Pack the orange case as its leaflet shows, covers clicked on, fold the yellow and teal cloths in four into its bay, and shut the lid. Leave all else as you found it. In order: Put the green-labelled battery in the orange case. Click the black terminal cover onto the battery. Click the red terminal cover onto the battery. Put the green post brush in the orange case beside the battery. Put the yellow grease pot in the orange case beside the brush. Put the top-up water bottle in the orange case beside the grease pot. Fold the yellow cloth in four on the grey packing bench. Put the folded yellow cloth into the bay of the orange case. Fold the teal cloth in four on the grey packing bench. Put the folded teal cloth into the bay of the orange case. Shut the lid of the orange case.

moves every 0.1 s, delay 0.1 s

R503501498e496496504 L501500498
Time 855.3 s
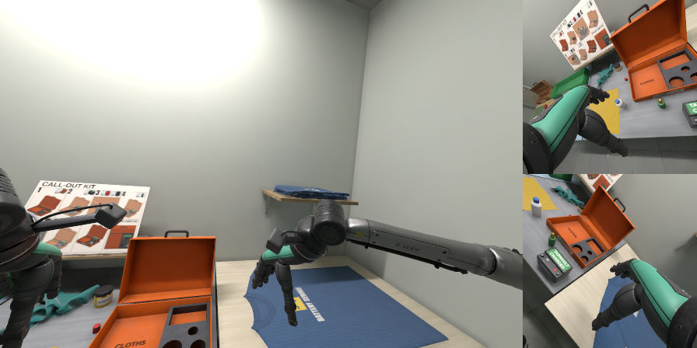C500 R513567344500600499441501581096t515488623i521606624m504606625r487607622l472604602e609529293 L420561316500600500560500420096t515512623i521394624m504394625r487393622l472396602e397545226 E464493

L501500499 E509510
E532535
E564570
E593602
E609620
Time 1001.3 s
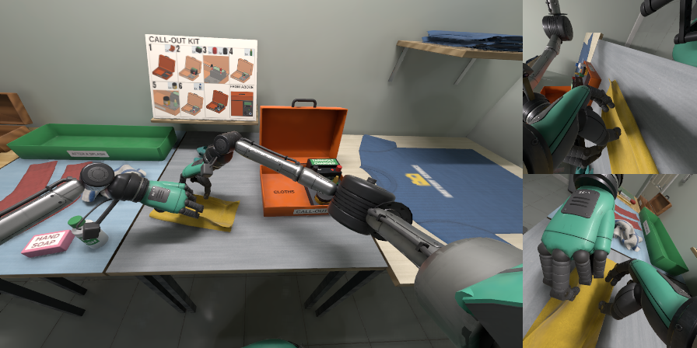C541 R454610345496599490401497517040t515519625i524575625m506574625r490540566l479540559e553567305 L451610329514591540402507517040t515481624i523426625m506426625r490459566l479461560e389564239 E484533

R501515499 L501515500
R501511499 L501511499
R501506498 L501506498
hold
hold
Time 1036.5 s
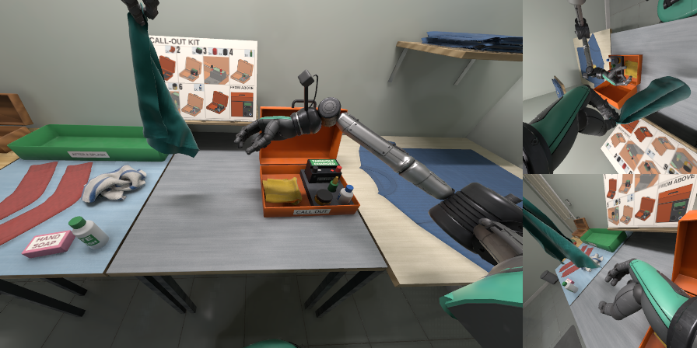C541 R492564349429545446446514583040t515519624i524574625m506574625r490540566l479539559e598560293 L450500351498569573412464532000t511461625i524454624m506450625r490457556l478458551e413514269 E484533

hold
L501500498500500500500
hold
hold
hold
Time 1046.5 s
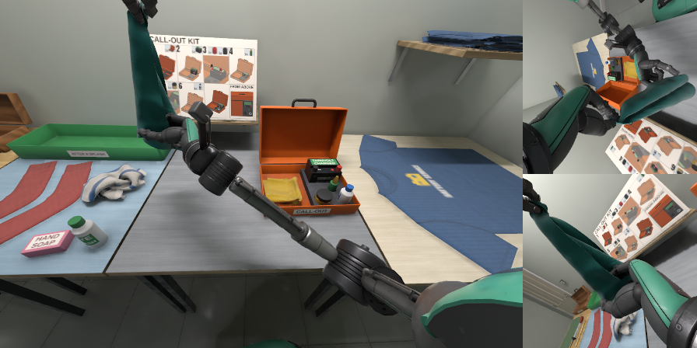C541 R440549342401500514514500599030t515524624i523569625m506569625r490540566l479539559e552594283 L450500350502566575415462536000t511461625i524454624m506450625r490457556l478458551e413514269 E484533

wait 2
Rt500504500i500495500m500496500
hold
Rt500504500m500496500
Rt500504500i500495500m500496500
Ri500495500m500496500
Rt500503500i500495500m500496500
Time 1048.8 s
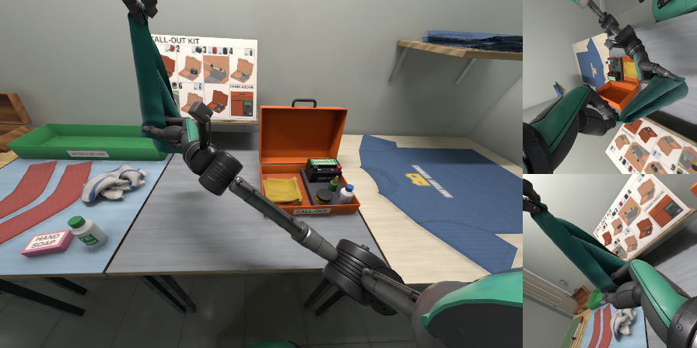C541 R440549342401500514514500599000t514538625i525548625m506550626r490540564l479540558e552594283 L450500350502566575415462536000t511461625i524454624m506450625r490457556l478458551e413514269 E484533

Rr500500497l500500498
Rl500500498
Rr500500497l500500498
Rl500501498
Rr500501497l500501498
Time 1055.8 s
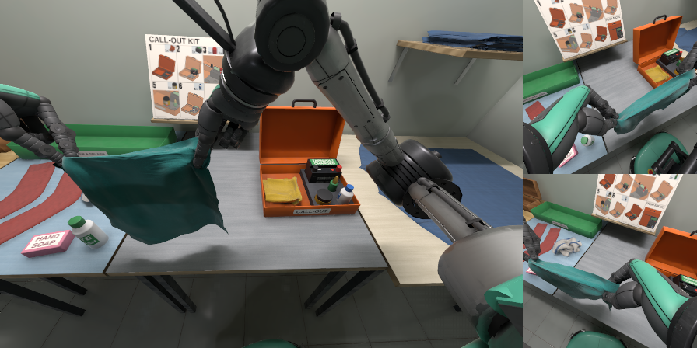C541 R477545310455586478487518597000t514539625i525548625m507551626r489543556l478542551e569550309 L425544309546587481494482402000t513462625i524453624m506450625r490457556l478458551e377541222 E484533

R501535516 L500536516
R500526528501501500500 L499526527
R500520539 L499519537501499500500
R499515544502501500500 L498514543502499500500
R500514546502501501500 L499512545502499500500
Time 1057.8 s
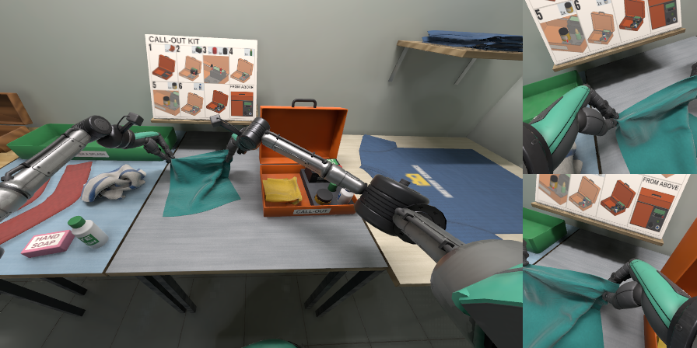C541 R474598381457590505499494600000t514539625i524548625m507551626r489543556l478542551e567566304 L422598380543590507506505400000t513462625i524454624m506450625r490457556l478458551e408557265 E484533

R501504476517508500500 L498502477517491502500
R501498465517508500500e511515489 L500496465517491501500
R501498460515506499500e508514490 L503496459515493501500
R501501460513505498500e505513491 L504499458513495502500
R501504459511505497500e501514490 L504503458511496503500
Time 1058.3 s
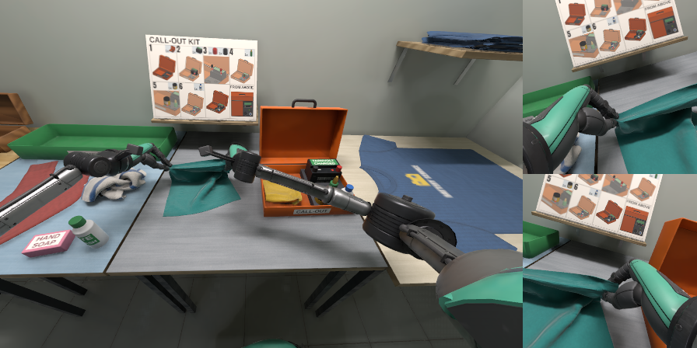C541 R475599370460585534511468594000t514539625i524548625m507551626r489543556l478542551e572573299 L422599369536586536518532407000t513462625i524454624m506450625r490457556l478458551e393565246 E484533

R501503460510505497500e499513491 L503503458510496503500
R500502471507503498500 L502502470507497502500
R500502486 L501501485
hold
hold
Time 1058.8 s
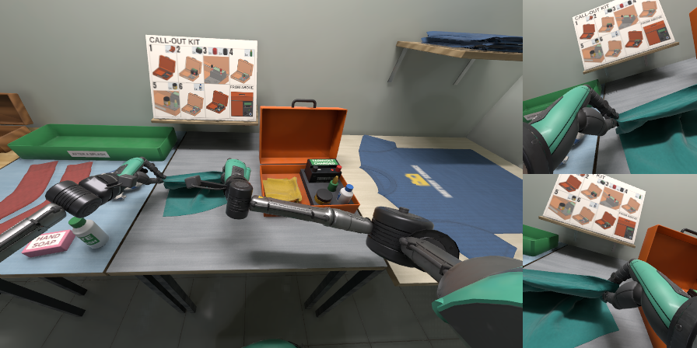C541 R475600357465582546515456589000t515539625i524548625m507551626r489543556l478542551e574579296 L423600356531582548521543412000t513462625i524454624m506451625r490457556l478458551e387571229 E484533

L501501499500500500500
hold
hold
R502507503504495495500 L506506488502493502500
R503514507508490491500 L511511478504486503500
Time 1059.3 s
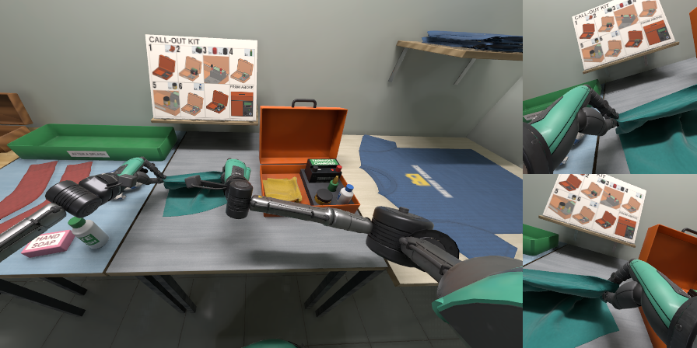C541 R475600357465582546514457589000t515539625i524548625m507551626r489543556l478542551e574579295 L423600356531582548521543412000t513462625i524454624m506451625r490457556l478458551e387571228 E484533

R504517509511487489500 L514514471505481504500
R504515507511487489500 L513511472506481504500
R504515503509490492500 L512512472506480505500
R503514499507494495500 L511513473505481505500
R503513495505497499500 L509514477505486504500
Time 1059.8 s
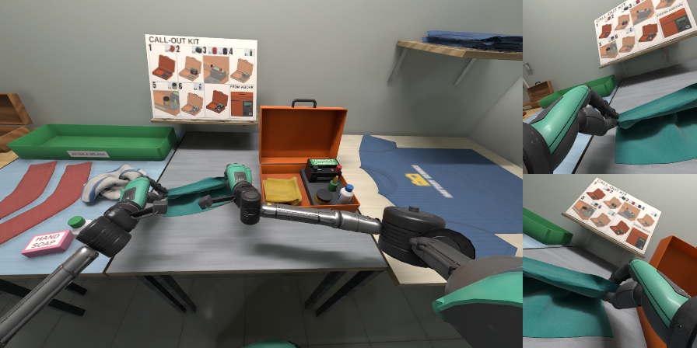C541 R477608361469579553489442581000t515539625i524548625m507551626r489543556l478542551e578577294 L428606343508579561542553426000t513462625i524454624m506451625r490457556l478458551e398588217 E484533

R503512493504499500500 L507514481505491503500e519516489
R504511492503500501500 L506516484505495502500e513510489
R503510491503501501500 L505515486505497502500
R502507494 L503511491
hold
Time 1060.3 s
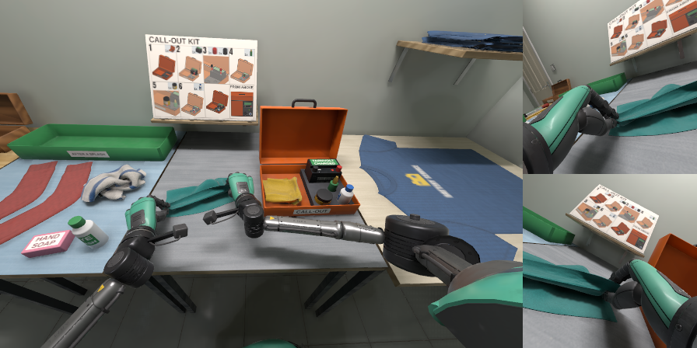C541 R478613358469576557488437577000t515539625i524548625m507551626r489543556l478542551e580580291 L431613335497573568548561437000t513462625i524454624m506451625r490457556l478458551e407597208 E484533

hold
hold
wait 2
R501499498 L499499499
hold
R501499499
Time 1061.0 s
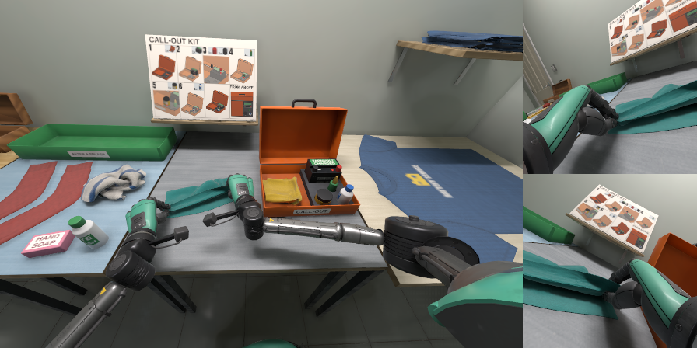C541 R478614357469576557488437577000t515539625i524548625m507551626r489543556l478542551e580581291 L431613335497573568548561437000t513462625i524454624m506451625r490457556l478458551e408597207 E484533

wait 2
R500486499e498493507 L500486499
R500471497499500500500e501488509 L499472498500501500500
R500460490493500501500e504485510 L497461495495505498500
R500460480486499503500e505484509 L496459491489509495500
R500459472479499504500e504482510 L495456488484514493500
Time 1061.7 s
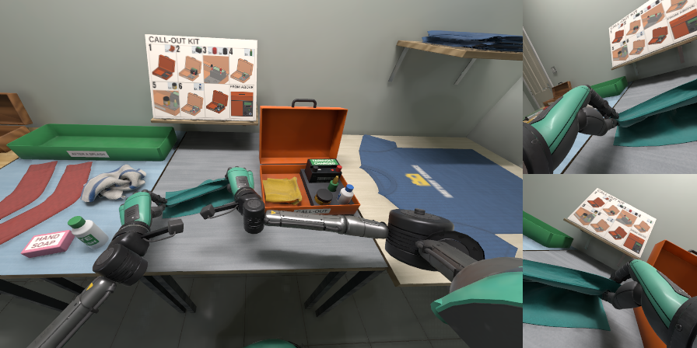C541 R478604356468577555489440579000t515539625i524548625m507551626r489543556l478542551e582577293 L431604334499575566547559434000t513462625i524454624m506451625r490457556l478458551e403594209 E484533

R499460467475498504500e502481511 L494456485481518492500
R499460464474498504500e498482512 L493456484479519491500
R499460464476498504500 L493456483479518490500
R500461467480498503500 L493455483481517491500
R500461469483499503500 L494454483483515492500
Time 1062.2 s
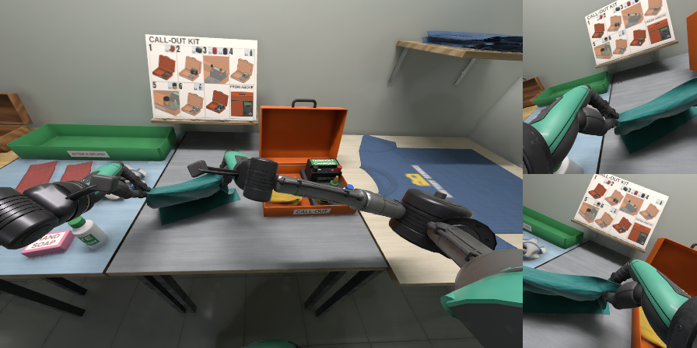C541 R478584339461590521490474596000t515539625i524548625m507551626r489543556l478542551e584568298 L428583327524590536531528409000t513462625i524454624m506451625r490457556l478458551e384569213 E484533

R499461469484499502500 L494454483485513493500
R499461469484499502500e484486512 L494454483485513493500
R499461470485499503500 L493455484485513493500
R499461470485499503500 L494455484485513493500
R499461470485499502500e480486512 L495456484486513493500
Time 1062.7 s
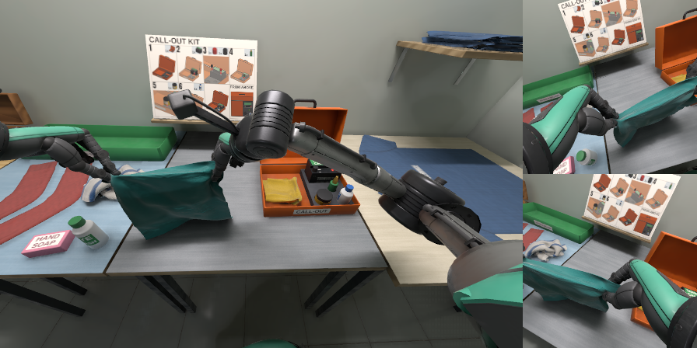C541 R478567325458591497488498599000t515539625i525548625m507551626r489543556l478542551e578561303 L426562319539592507512502401000t513462625i524453624m506450625r490457556l478458551e380558221 E484533

R499463472486499502500m498491496e486477512 L495458484487512494500
R500476481490499502500e495480507 L496473489491508496500
L499489495
R501499498499500500500
hold
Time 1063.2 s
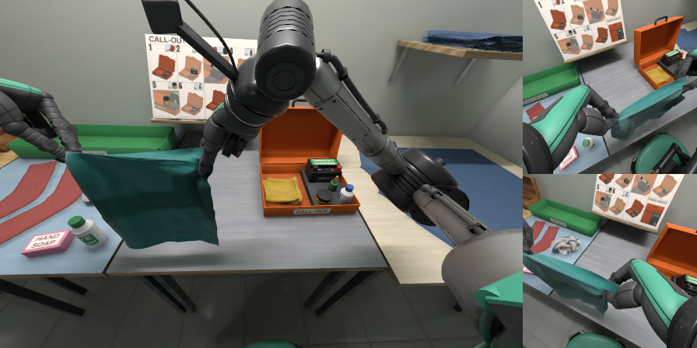C541 R477551312455586477486518597000t514539625i525548625m506550626r489543556l478542551e573553307 L424543311546587481493482402000t513461625i524453625m506450625r490457556l478458551e382553233 E484533

hold
hold
hold
hold
hold
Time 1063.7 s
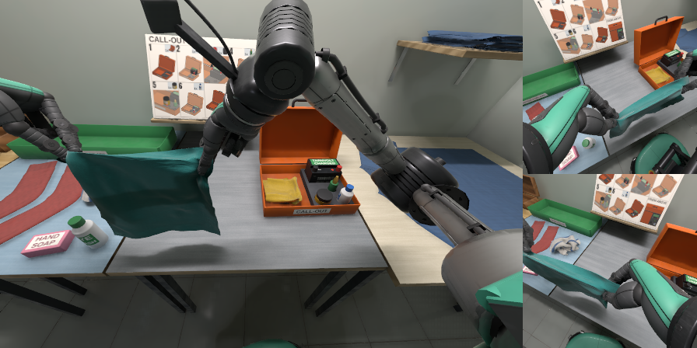C541 R477551312455587478486518597000t514539625i525548625m506550626r489543556l478542551e573553307 L424544311546587481494482402000t513461625i524453625m506450625r490457556l478458551e382553233 E484533

hold
hold
hold
hold
R501500499
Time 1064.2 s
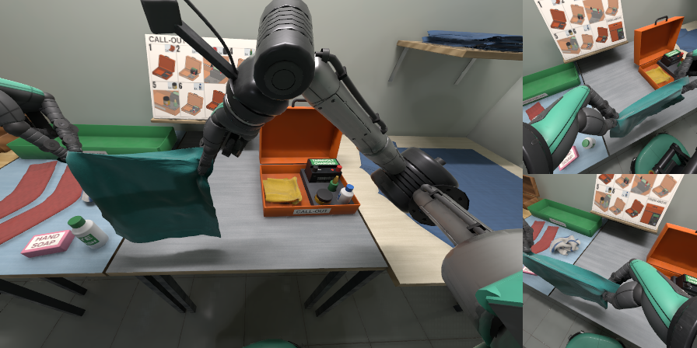C541 R477551312455587478487518597000t514539625i525548625m506550626r489543556l478542551e573553307 L424544311546587481494482402000t513461625i524453625m506450625r490457556l478458551e382553233 E484533

hold
hold
hold
hold
hold
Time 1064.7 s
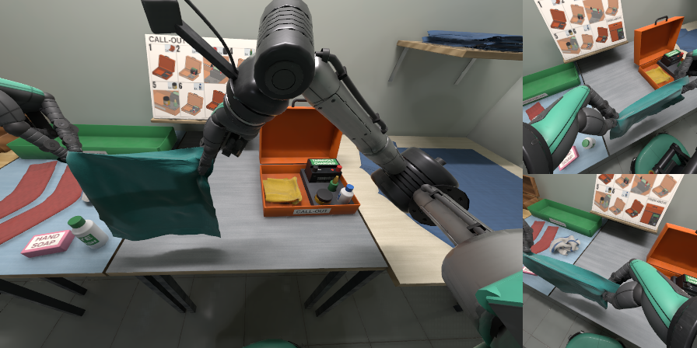C541 R477551312455587478487518597000t514539625i525548625m506550626r489543556l478542551e573553307 L424544311546587481494482402000t513461625i524453625m506450625r490457556l478458551e382553233 E484533

hold
hold
hold
hold
hold
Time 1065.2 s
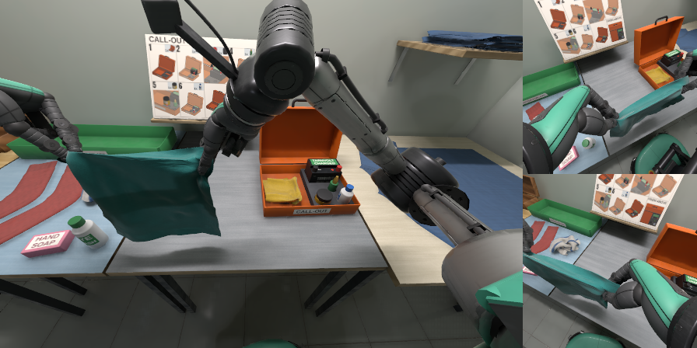C541 R477551312455587478487518597000t514539625i525548625m506550626r489543556l478542551e573553307 L424544311546587481494482402000t513461625i524453625m506450625r490457556l478458551e382553233 E484533

hold
hold
hold
hold
hold
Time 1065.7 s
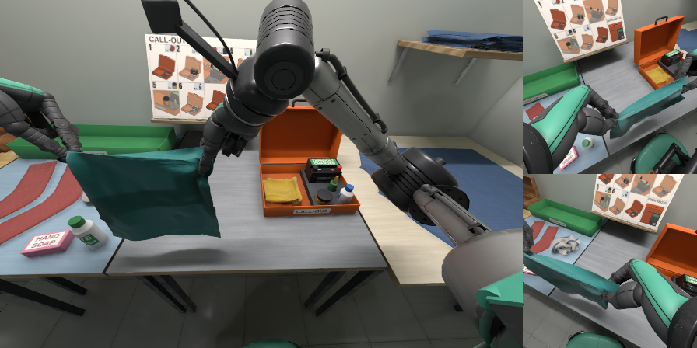C541 R477551312455587478487518597000t514539625i525548625m506550626r489543556l478542551e573553307 L424544311546587481494482402000t513461625i524453625m506450625r490457556l478458551e382553233 E484533

hold
hold
hold
hold
hold
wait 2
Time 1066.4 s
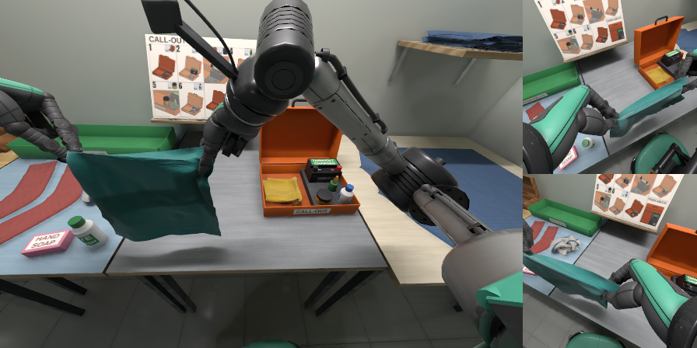C541 R477551312455587478487518597000t514539625i525548625m506550626r489543556l478542551e573553307 L424544311546587481494482402000t513461625i524453625m506450625r490457556l478458551e382553233 E484533

hold
hold
hold
R501515498 L499516498
R501529499 L499531500
R500533509 L499534512
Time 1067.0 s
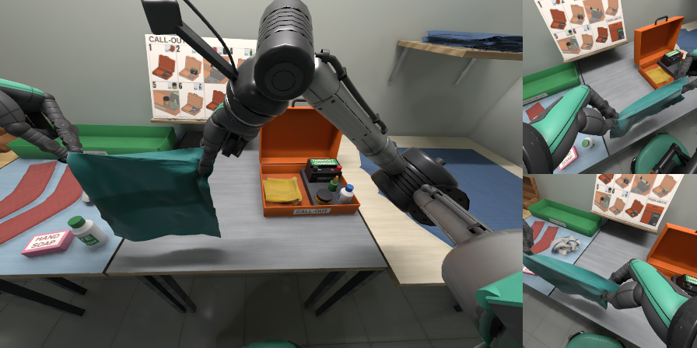C541 R477552312455586478487518597000t514539625i525548625m506550626r489543556l478542551e573554307 L424545311546587481494482402000t513461625i524453625m506450625r490457556l478458551e381554232 E484533

R500524521501501500500 L499524527501499500500
R500518534 L499517540
R500514540502501500500 L498514546502499500500
R500513543 L498514547503499500500
R500514542502501501500 L498516545
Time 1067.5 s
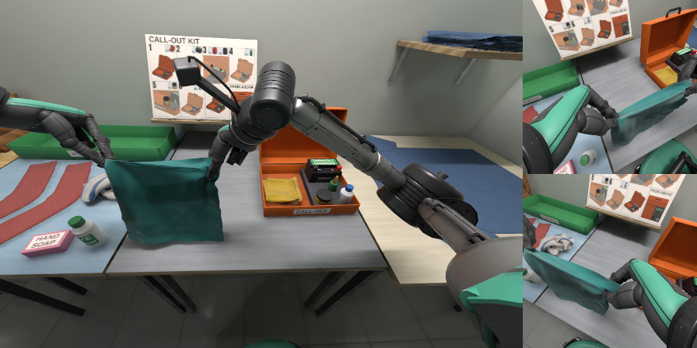C541 R476564324455587479487517598000t514539625i525548625m506550626r489543556l478542551e577559304 L424557326547587482495483402000t513461625i524453625m506450625r490457556l478458551e386558239 E484533

R500518540503502501500 L499521542503498501500
R500521538504502501500 L499525541504498501500
R500524536504502500500e497505499 L499528540505497501500
R500526536505502500500e496505499 L498529539505497500500
R500527536505503500500e494506499 L498530538505497500500
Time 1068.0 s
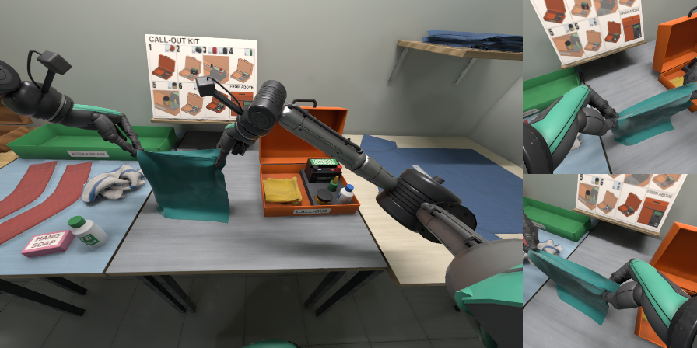C541 R476573344454587484489513599000t514539625i525549625m506550626r489543556l478542551e577562303 L423568348547587487497487401000t513461625i524453625m506450625r490457556l478458551e394559252 E484533

R500528535505503500500e491508500 L499531537506497501500
R500529533505503500500e489508500 L499532536507497502500
R500530532506503499500 L499534535507497503500
R500530532507503499500 L499533534507496503500
R499531531507503499500 L499534532507496503500
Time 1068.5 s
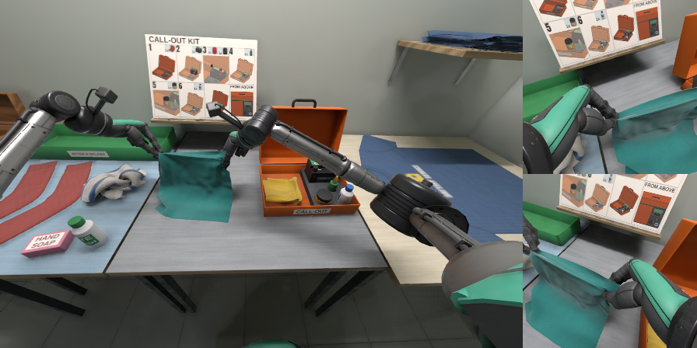C541 R475587362455589493494505600000t514539625i525549625m506550626r489543556l478542551e575565303 L422583368546589497501496400000t513462625i524453625m506450625r490457556l478458551e404561261 E484533

R499531531507504499500 L500532530507496502500
R500530529507504498500 L500529525507496503500
R500524520508504498500 L499517509509495503500
R500515510510504499500 L499503493510495502500
R500502492512506500500 L499491476512494501500
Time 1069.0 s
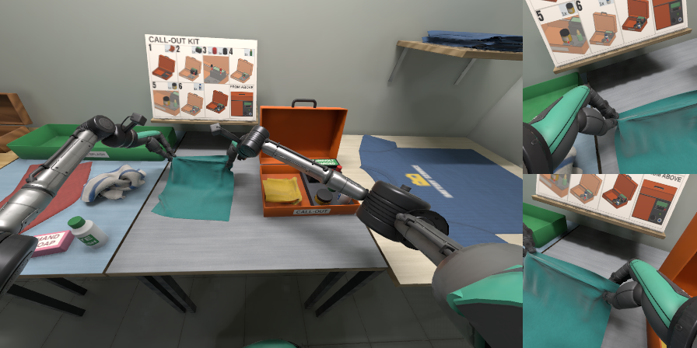C541 R474602377457590505499494600000t514539625i525548625m506550626r489543556l478542551e568569302 L422598382542590510507508401000t513462625i524453624m506450625r490457556l478458551e414561267 E484533

R501491477514507500500 L501483468513494500500
R502490478511505501500e506506495 L502486472509496500500e479516471
R501495489
hold
R501501500500500500500
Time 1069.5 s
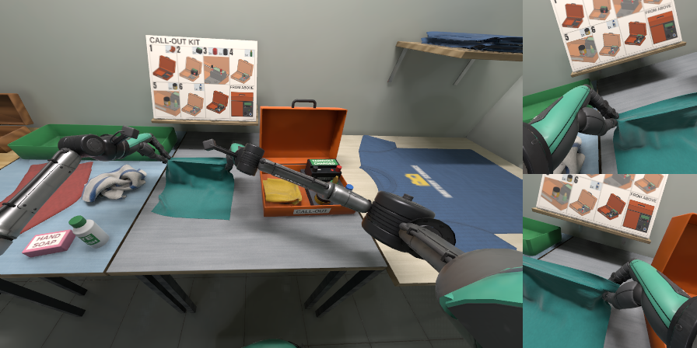C541 R475600373458587524507476597000t514539625i525548625m506550626r489543556l478542551e572573300 L422593374539588527514524404000t513462625i524453624m506450625r490457556l478458551e402572252 E484533

R501500499 L500499498
hold
hold
hold
hold
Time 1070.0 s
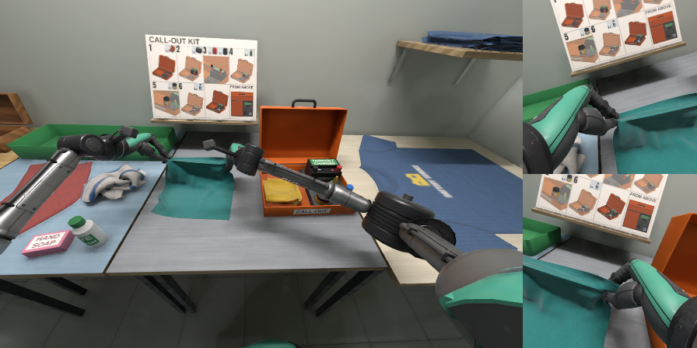C541 R475600373458587525507476597000t514539625i525548625m506550626r489543556l478542551e572573300 L422593374540588527514523404000t513462625i524453624m506450625r490457556l478458551e402572252 E484533

R500499488503503497500 L501498485504499501500
R500497476506507495500 L502496470508498503500
R499496468508509494500 L502498461510497504500
R499497468509508493500 L502501462511497503500
R498503470509506493500e489507498 L501509465510497503500
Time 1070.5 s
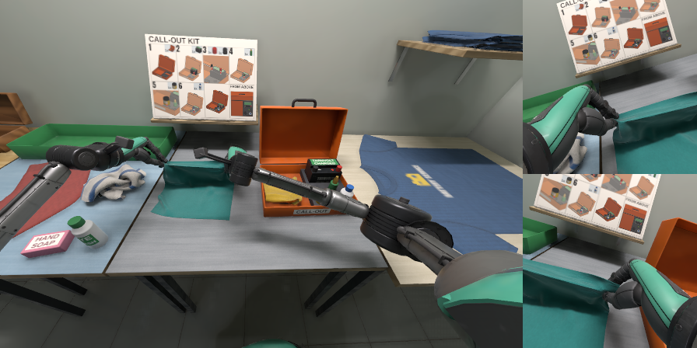C541 R475599366465588533513470594000t514539625i525548625m506550626r489543556l478542551e571575298 L422592365536586535516532406000t513462625i524453624m506450625r490457556l478458551e396576241 E484533

R499508472509504493500e491507498 L501515467509496503500
R499511473509503494500e491508496 L501518467509496503500
R499513472509503494500e490510495 L501518467509497502500
R498513473509503494500e490509495 L501517469508498502500
R498514474508502494500 L501519471506498502500
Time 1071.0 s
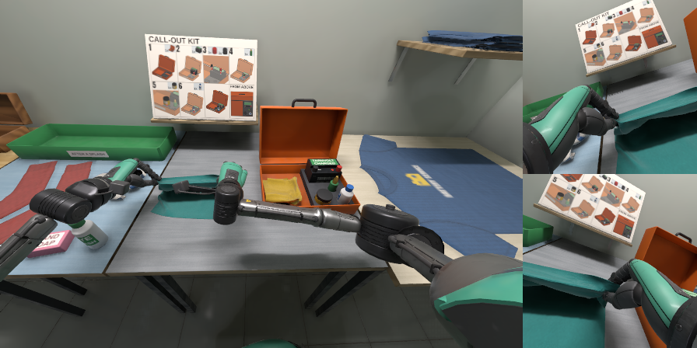C541 R475602354477585548516455588000t514539625i525548625m506550626r489543556l478542551e568579296 L422597351529581550519546413000t513462625i524454624m506450625r490457556l478458551e394583219 E484533

R499513477507502495500 L501519474506498502500
R500515478507502495500 L501520475506498502500
R500515479506501496500 L500519478505498502500
R499514481506501496500 L500518481504498502500
R500513485505501498500 L500517485504498501500
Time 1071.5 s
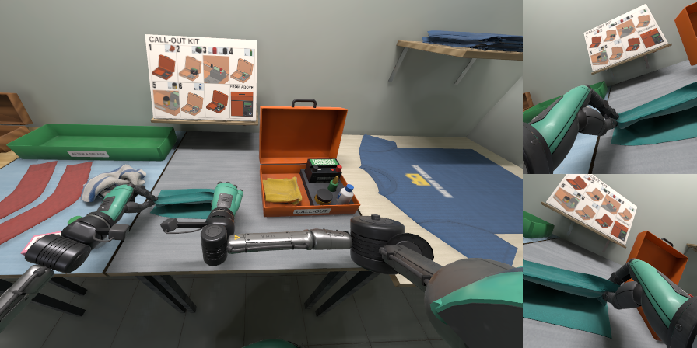C541 R474609342487579560514441580000t514539625i525548625m506550626r489543556l478542551e564584293 L422607337524576561520557421000t513462625i524454624m506451625r490457556l478458551e399590203 E484533

R500512489504501499500 L501515489504499500500
R500508494 L500510493
hold
hold
hold
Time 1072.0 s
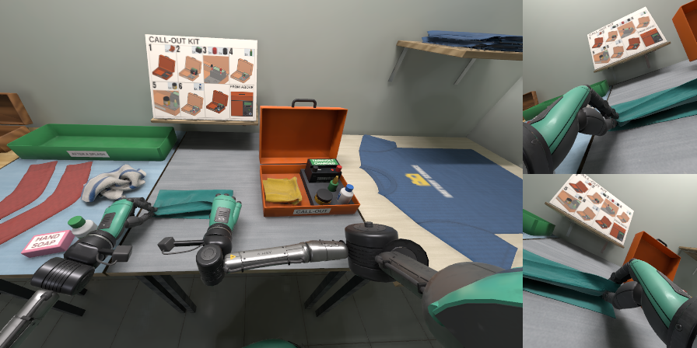C541 R474613338489575565514437576000t514539625i525548625m506550626r489543556l478542551e562587291 L422613333523573565521561424000t513462625i524454624m506451625r490457556l478458551e404593197 E484533

hold
hold
R501501500
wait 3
R501493508498499501500e501493506 L501490510498501499500
R502485517496499503500e504489510 L501480521495501499500
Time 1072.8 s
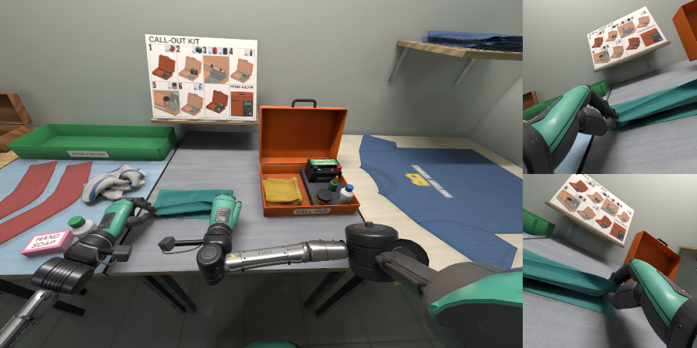C541 R474613338489576564514437576000t514539625i525548625m506550626r489543556l478542551e562587291 L422613333523573564521561423000t513462625i524454624m506451625r490457556l478458551e404593197 E484533

R502480523494499504500 L500473527494502499500
R501482522494499504500 L501475526494502498500
R502482522494499504500 L501474526495502498500
R502483522495498504500 L501475526495502498500
R502485522495498504500 L501478526495502498500
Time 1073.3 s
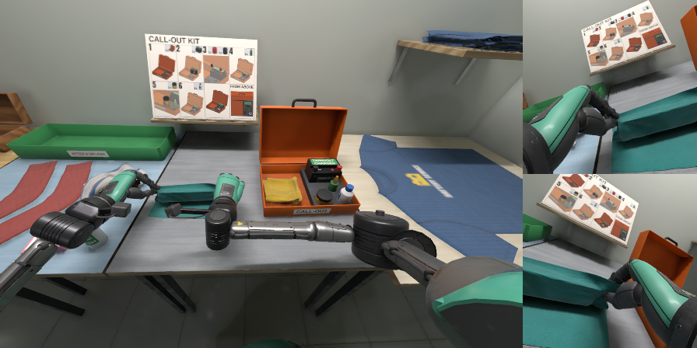C541 R475605349483581556516446583000t514539625i525548625m506550626r489543556l478542551e565582295 L422601347527578556520552417000t513462625i524454624m506451625r490457556l478458551e396586213 E484533

R502487522496499504500 L501481527495502498500
R502487521496499504500e501489507 L501483527496502498500
R502488520497499504500e501489507 L500483525497502498500
R502491514 L500489516499500499500
R502497506501500501500 L500497505502499500500
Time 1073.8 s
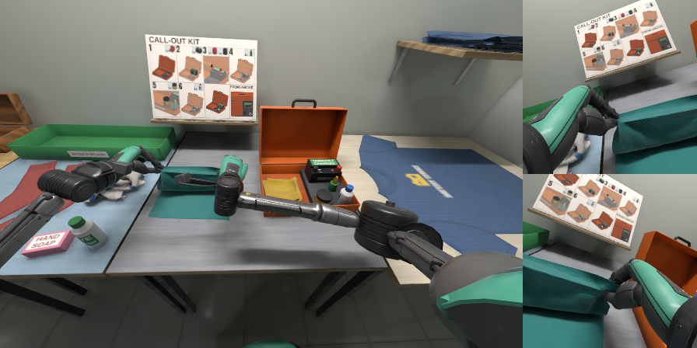C541 R475599359477583550517453586000t514539625i525548625m506550626r489543556l478542551e567577298 L422592359531581550519546413000t513462625i524454624m506451625r490457556l478458551e394580230 E484533

R501504494505501499500 L500508489506497501500
R500510484509502497500 L500515477510496502500
R499515477511503496500 L500520470512496502500
R499515476511503496500 L500520471511496502500
R499515478508503496500 L500521474508497502500
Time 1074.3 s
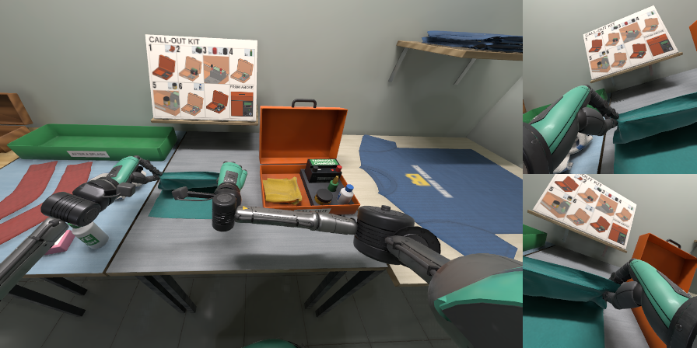C541 R475602356481578560518443580000t514539625i525548625m506550626r489543556l478542551e567579296 L422597353527575561522557421000t513462625i524454624m506451625r490457556l478458551e397586222 E484533

R500515481506502495500 L501521477504498502500
R500515482504501495500e492505498 L500521479502499502500
R499514483503501495500 L500520480502499502500
R499513485 L500519482
R500513487501500497500 L500518485501500501500
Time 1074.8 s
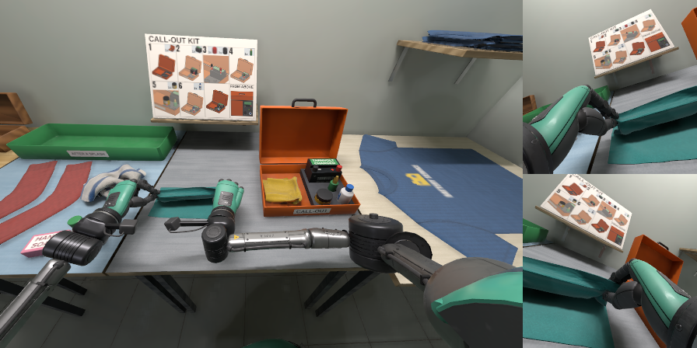C541 R475608347488573567516435574000t514539625i525548625m506550626r489543556l478542551e563583294 L422607343522571567522563426000t513462625i524454624m506451625r490457556l478458551e403594208 E484533

R501513489 L500517489
R501512492 L500515492
L500509495
R500502498
hold
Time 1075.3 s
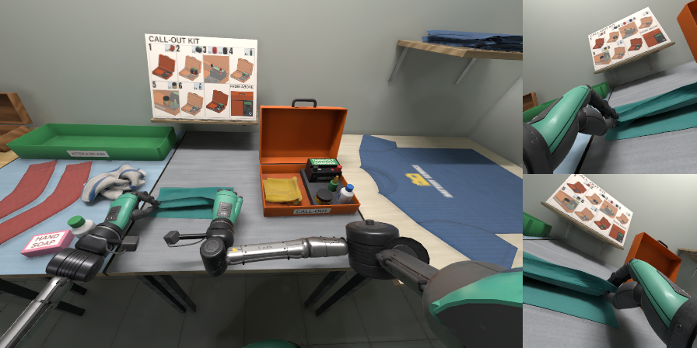C541 R475613343490573567514434574000t515539625i525548625m506550626r489543556l478542551e563586292 L422613339522571567522563426000t513462625i524454624m506451625r490457556l478458551e406595203 E484533

L501500498
hold
R501500499498500500500t502514495i498494498m500493496r500500501l500500501 L501500498499500500500t504482494i498505498m500505497r500500501
R501500498496499500500t501503498i499504500m500503498r501498503l501498502 L500500498496501500500t503494497i500495501m500496499r500500503l500500502
R502499496490498501500t500491499i499515500m500514499r501497505l500499504 L500499496490503501500t502507499i501484501m501486500r500502507l501503505
R502500493482497501500t500487500i500519501m499517500r500498509l501498505e506494504 L500498493483506503500t502512500i501479502m500483501r500503508l501503507e458462520
R501500489476496501500t500486500i500517499m500515500r500499507 L501499489477507504500t501514500i500482499m500485501r500502506
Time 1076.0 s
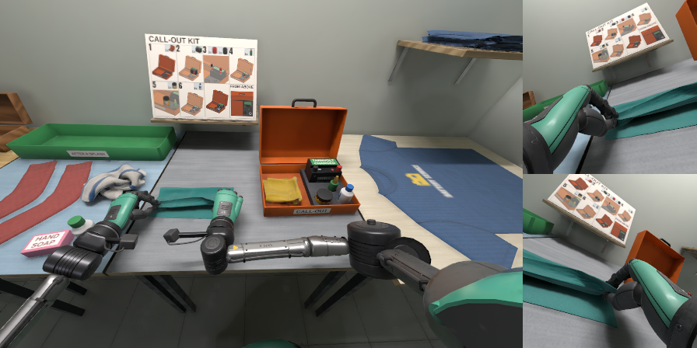C541 R475613342489577562514439578000t515539624i524552626m507554625r490541559l478540553e564586292 L422613338523575562520559422000t514462624i524449626m506446624r490458559l478459553e402592204 E484533

R500500487474495501500t500493500i500509499m500507500l500500502 L499500486474507505500t500508500i499490499m500493500r500501503l500500504
R501500483475495501500t500498500i499502499m500502500r500500502l500500502 L499501483475507505500i499498499m500498500r500500502
R503499480478496501500 L498499480478506504500
R506495480483497500500m500499500l501499503 L496495480483505502500
R509487484489498500500l501500501 L492487483489503500500
